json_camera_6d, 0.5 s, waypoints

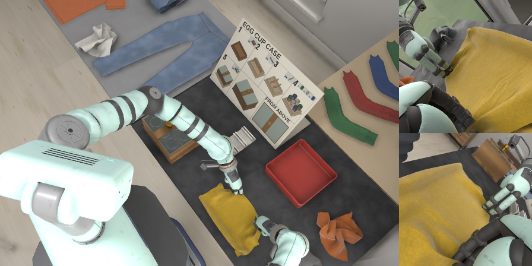R 209 331 1189, -2 40 92, -55 -77 33, 0, tips 14 36 102, 17 47 104, 3 45 104. L 121 206 1250, 3 46 89, -58 -71 39, 0, tips 13 -36 102, 17 -48 104, 4 -49 104. Base. Camera 1228, 0 -43 -90
{"right": {"position": [0.209, 0.331, 1.189], "rotation": [-0.836, 0.496, -0.233, -0.548, -0.769, 0.328], "gripper": 0.000, "thumb": [0.014, 0.036, 0.102], "index": [0.017, 0.047, 0.104], "middle": [0.003, 0.045, 0.104]}, "left": {"position": [0.121, 0.206, 1.250], "rotation": [-0.815, 0.526, -0.245, -0.579, -0.714, 0.393], "gripper": 0.000, "thumb": [0.013, -0.036, 0.102], "index": [0.017, -0.048, 0.104], "middle": [0.004, -0.049, 0.104]}, "base": [0.000, 0.000, 0.000]}

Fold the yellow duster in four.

{"right": {"position": [0.210, 0.312, 1.143], "rotation": [-0.804, 0.540, -0.249, -0.594, -0.738, 0.319], "gripper": 0.000, "thumb": [0.015, 0.047, 0.098], "index": [0.017, 0.038, 0.101], "middle": [0.003, 0.043, 0.103]}, "left": {"position": [0.110, 0.193, 1.201], "rotation": [-0.786, 0.557, -0.269, -0.618, -0.691, 0.375], "gripper": 0.000, "thumb": [0.014, -0.046, 0.098], "index": [0.017, -0.038, 0.101], "middle": [0.004, -0.045, 0.103]}, "base": [0.000, 0.000, 0.000]}
